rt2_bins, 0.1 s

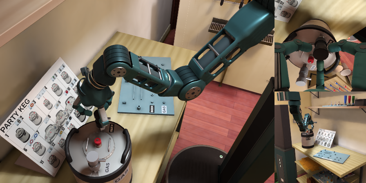R 533 237 1092, 0 0 -100, -99 -14 -1, 40, tips 0 -28 136, 24 14 136, -24 14 136. Base. Camera 321 665 1705, 14 -67 -73, -98 -20 0

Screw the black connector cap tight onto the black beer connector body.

0 123 127 128 128 128 128 187 128 128 128 128 128 128 128 128 128 128 128 128
